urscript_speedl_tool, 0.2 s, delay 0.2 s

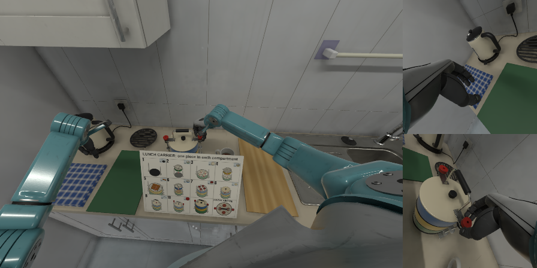R -5 533 519, 0 100 0, -57 0 82, 29, tips 15 24 125, 24 68 126, 6 69 126. L -442 460 353, 0 100 0, 89 -1 -45, 34, tips 15 -22 124, 24 -72 125, 7 -71 125. Base. Head -26 45. Camera 722, 0 70 71, 100 0 0

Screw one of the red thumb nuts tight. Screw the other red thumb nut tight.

speedl(in_tool([0.000, 0.000, -0.030, 0.00, 0.00, 0.00]), a=5) # right
rq_move(163) # right
set_thumb([0.000, 0.000, 0.000]) # right
set_index([0.000, 0.000, 0.000]) # right
set_middle([0.000, 0.000, 0.000]) # right
speedl(in_tool([0.000, 0.000, 0.000, 0.00, 0.00, 0.00]), a=5) # left
rq_move(163) # left
set_thumb([0.000, 0.000, 0.000]) # left
set_index([0.000, 0.000, 0.000]) # left
set_middle([0.000, 0.000, 0.000]) # left
set_base([0.000, 0.000, 0.00])
set_head([0.00, 0.00])
